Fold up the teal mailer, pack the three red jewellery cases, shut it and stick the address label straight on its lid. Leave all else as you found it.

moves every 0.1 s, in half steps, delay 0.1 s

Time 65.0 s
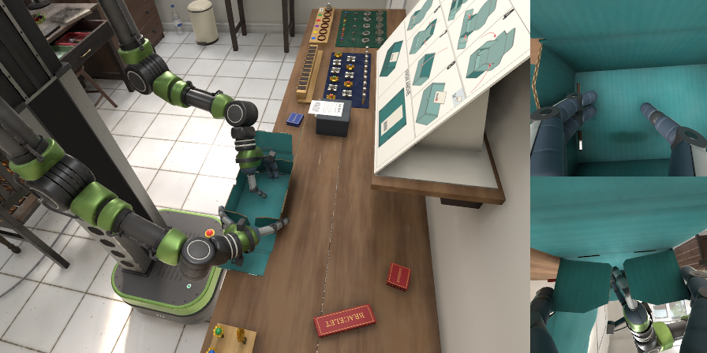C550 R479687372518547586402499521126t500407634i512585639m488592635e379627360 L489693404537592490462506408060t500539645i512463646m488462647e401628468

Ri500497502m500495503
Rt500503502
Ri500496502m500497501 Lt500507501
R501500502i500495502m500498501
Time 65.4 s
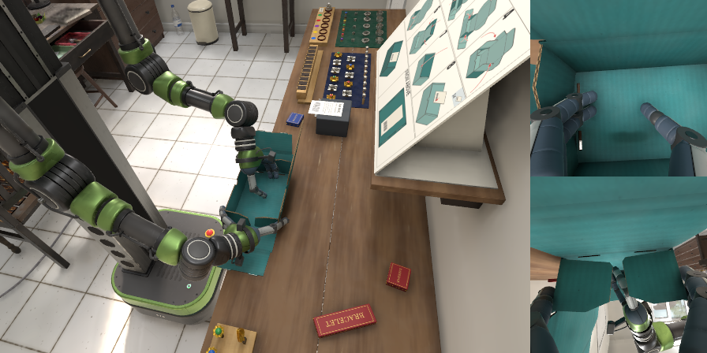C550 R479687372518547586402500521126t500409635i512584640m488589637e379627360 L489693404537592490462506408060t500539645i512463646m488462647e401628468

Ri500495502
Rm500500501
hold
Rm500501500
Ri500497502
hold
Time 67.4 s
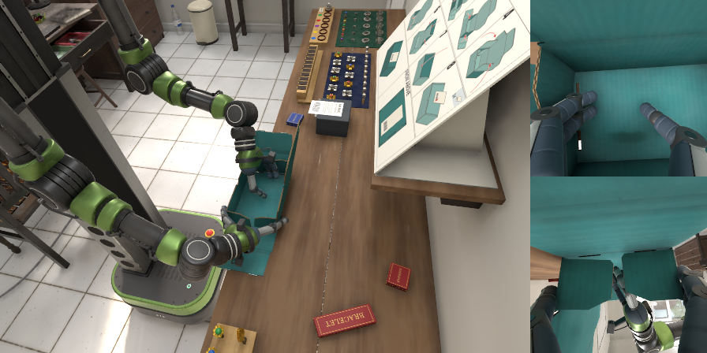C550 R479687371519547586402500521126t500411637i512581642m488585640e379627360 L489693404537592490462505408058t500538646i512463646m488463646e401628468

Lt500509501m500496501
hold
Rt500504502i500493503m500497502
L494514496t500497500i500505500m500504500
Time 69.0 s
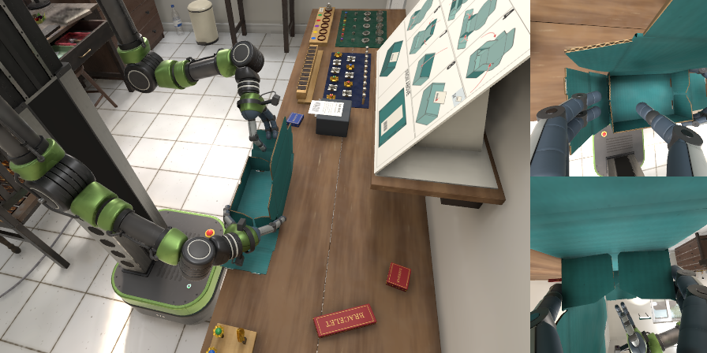C550 R479687372518547586402499521126t500418641i512574645m488576644e379627361 L491662424527592470463481409048t500533645i512468647m488468646e399628472

Rt500508504i500490504m500495503 L528520645467502509500
Rt500506503i500493503m500497502 L526542628476502504500
Rt500505502i500495502m500498501 L522550602484502501500
Rt500504502i500496502m500499501 L514542569489502499500
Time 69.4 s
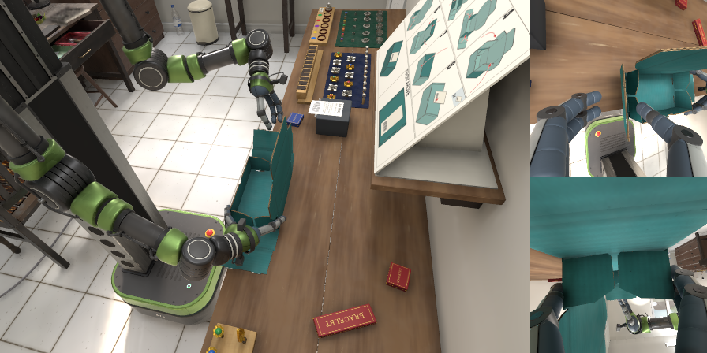C550 R479687372518547586402499521126t500418642i512575646m488576645e379627360 L496665446523586453463463415048t500533645i512468647m488468646e404627474

Ri500496502 L508524537
Rt500503502i500497501m500499500 L501512516
Rm500499500
Ri500497501
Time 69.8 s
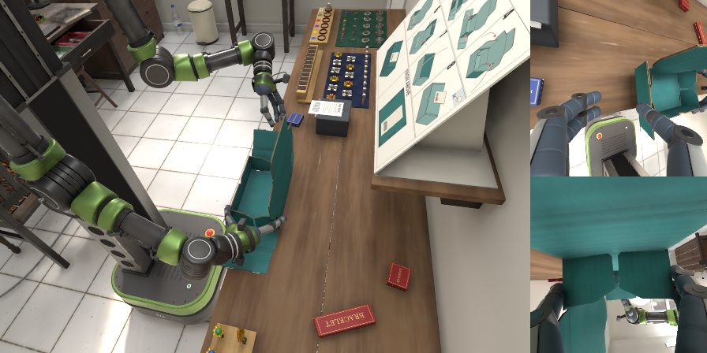C550 R479687372519547586402500521126t500418642i512575646m488577645e379627360 L497669452522584450462460416048t500533645i512468647m488468646e407627476

Rt500503501
Rt500502501i500498501m500500501
Rt500501500i500499500m500499500 L501506504
Rt500499500i500501500m500500499 L500512506
Rt500498499i500502499m500501499 L501518510497500499500
Rt500496498i500503498m500504498 L501520510496500499500
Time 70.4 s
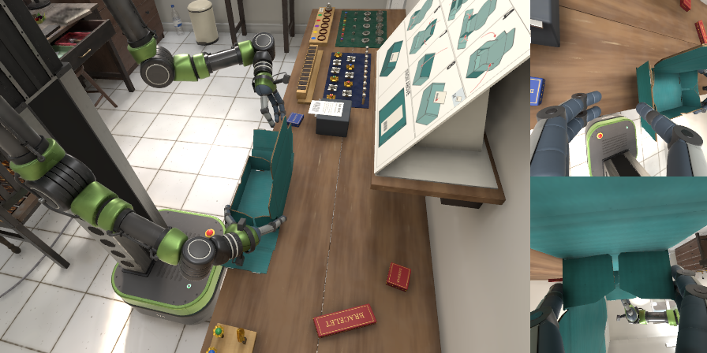C550 R479687372519547586402500521126t500417641i512576645m488577644e379627361 L498670453522584450462460416048t500533645i512468647m488468646e408627476

Rt500496497i500504497m500505497 L501520510496500499500
Rt500496497i500507495m500506496 L501520510496500499500
Ri500506496m500505497
Rm500504498
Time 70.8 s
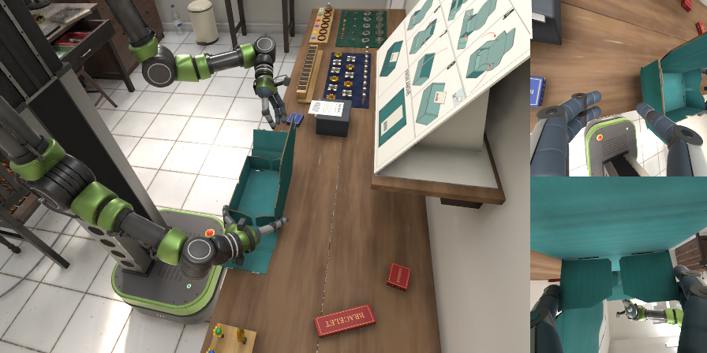C550 R479687372519547586402500521126t500412638i512581642m488583641e379627361 L498673454523583448462459417048t500533645i512468647m488468646e409627477

Rt500501500m500502499
hold
Rt500502501m500499500
Rt500505503i500498501m500495503
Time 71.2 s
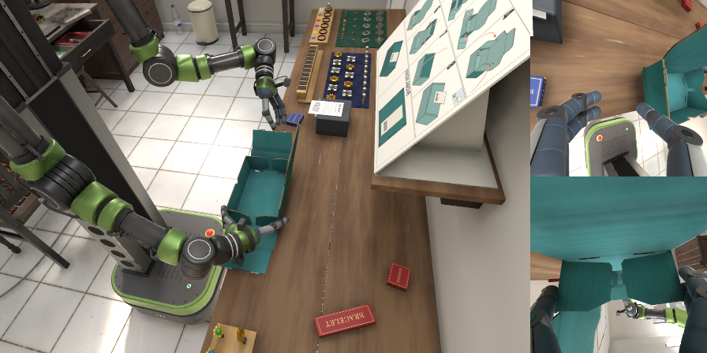C550 R479687372519547586402500521126t500411637i512585640m488588638e379627361 L498674455523582448462458417048t500533645i512468647m488468646e409627477

Rt500511505i500493503m500489505
Rt500518508i500487506m500484508
R496498501t500517507i500487505m500484506 L496498501
Rt500513506i500487506m500486506
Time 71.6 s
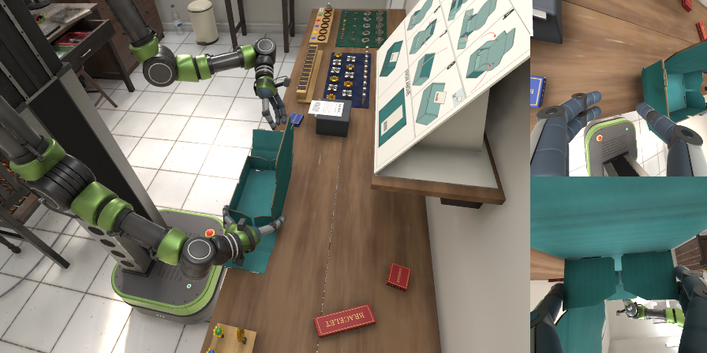C550 R479687372519547586402500521126t500422642i512578643m488579643e379627361 L498674455523582448462458417048t500533645i512468647m488468646e409627477

Rt500516507i500484507m500484506
Rt500515506i500484505m500485505
Rt500513505i500486504m500488504
Rt500511503i500488503m500489503
Rt500510503m500491503
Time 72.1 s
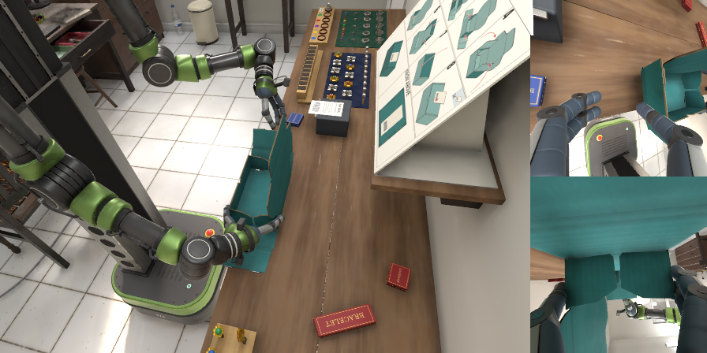C550 R479687372519547586402500521126t500422643i512575645m488575644e378627361 L498674455523582448462458417048t500533645i512468647m488468646e409627477

Rt500493498i500507497m500507497
Rt500499502i500511495m500512495
Rt500503503i500513494m500514494
Rt500500501i500505498m500510495
Rt500497499i500497502m500502499
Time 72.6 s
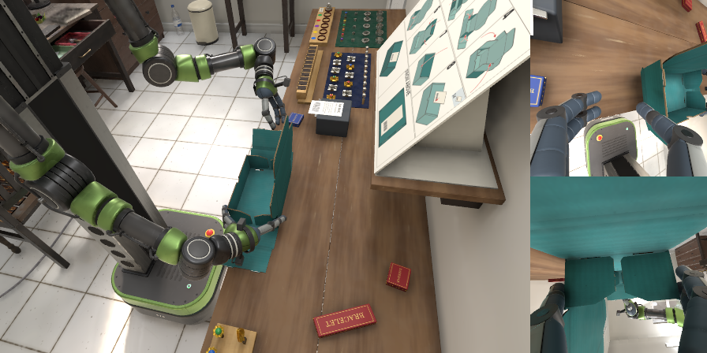C550 R479687372519547586402500521126t500418643i512584641m488586640e379627361 L498674455523582448462458417048t500533645i512468647m488468646e409627477

Ri500494503m500495502
hold
hold
hold
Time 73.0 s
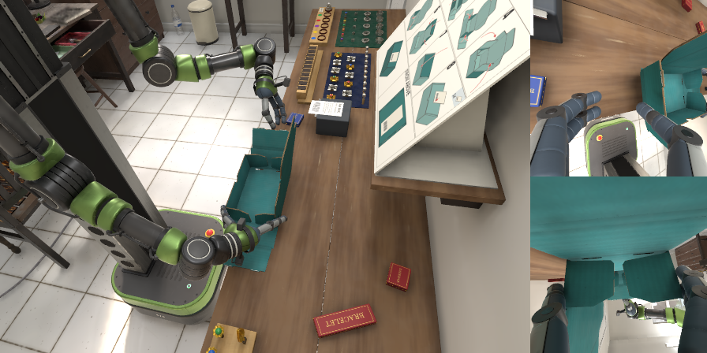C550 R479687372519547586402500521126t500415641i512582642m488587639e378627361 L498674455523582448462458417048t500533645i512468647m488468646e409627477

hold
L489514485498500501500
L482528470497500503500
L478530452496502506500
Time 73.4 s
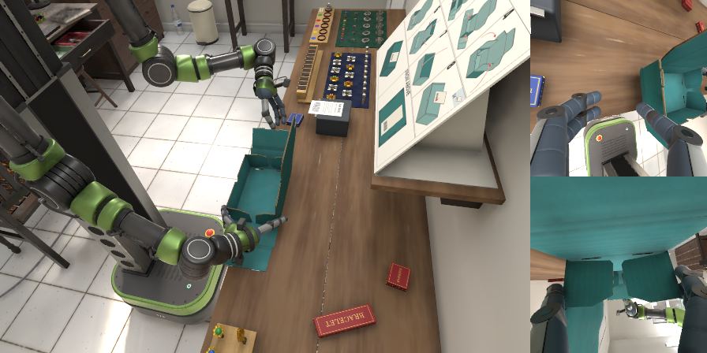C550 R479687372519547586402500521126t500415641i512581642m488586639e379627361 L497675454523582448462458418048t500533645i512468647m488468646e409627477

L479524442494504508500
L482522437
L484526436497502505500
L485532440501500504500
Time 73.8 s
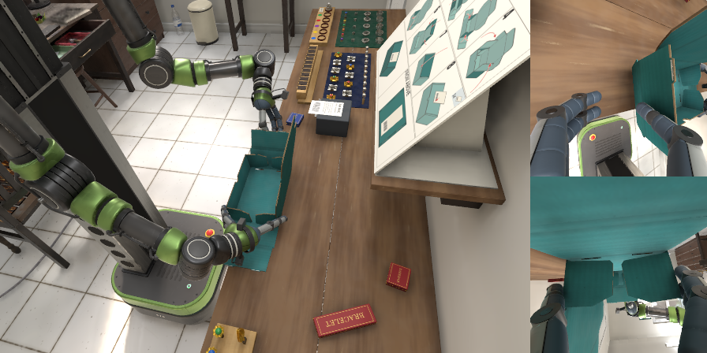C550 R479687372519547586402500521126t500415641i512581642m488586639e379627361 L494680445519582445463454419048t500533645i512468647m488468646e407627475

L489538445504498501500
L492536454506498500500
L493532466508496498500
R499498504 L496520480
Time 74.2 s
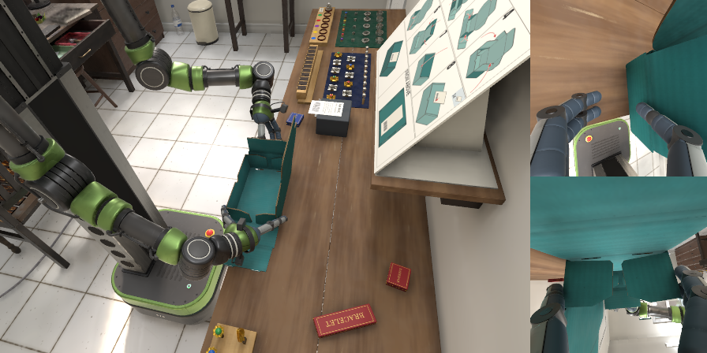C550 R479687372519547586402500521126t500414641i512581642m488586639e379627361 L493686436518583447464456418048t500533645i512468647m488468646e405627474

R501498508500498500500 L497510490
R500498513
R500498515
R501500516500498500500i500498501
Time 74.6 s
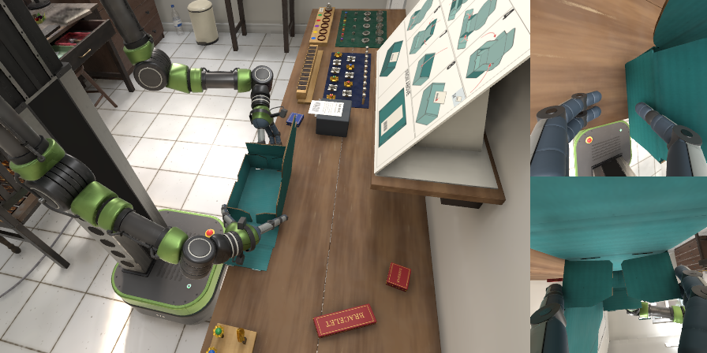C550 R479687373518547586402500521126t500414640i512581642m488586639e379627361 L493688434519584449464457417046t500532645i512468647m488468646e404627473

R501500516
R500500515m500499500 Lt500504501
Rm500500499
Rm500501499 Lt500506501
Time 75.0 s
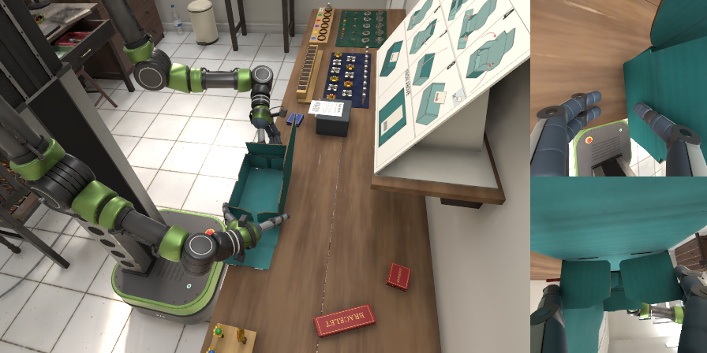C550 R480687374518547586402500521126t500411639i512580643m488586639e379627361 L493687435519584449464457417044t500530645i512468647m488468646e404627473

hold
Ri500498500m500499501 Lt500507501
Lt500508501
Ri500498501
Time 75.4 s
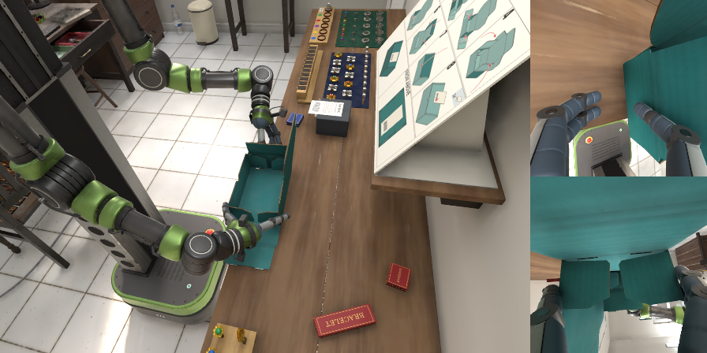C550 R480687374519547586402500521126t500411639i512580643m488586639e378627361 L493688435519584449464457417045t500530645i512468647m488468646e404627473

Lt500509502
hold
hold
Rt500491493i500494504m500493505 Lt500509501
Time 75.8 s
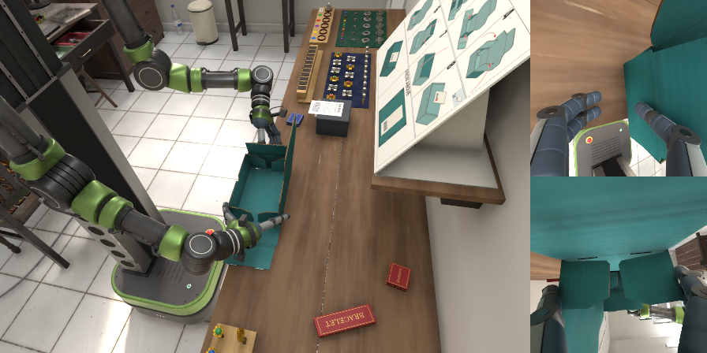C550 R480687375519547586402500521126t500411638i512580643m488586639e378627361 L493688435519584449464457417046t500531645i512468647m488468646e404627473

Rt500499499i500492505m500492506 Lt500509501
Ri500492505m500494505
Rt500506504i500497502m500497502 Lt500508500
Rt500503502i500499500m500498501
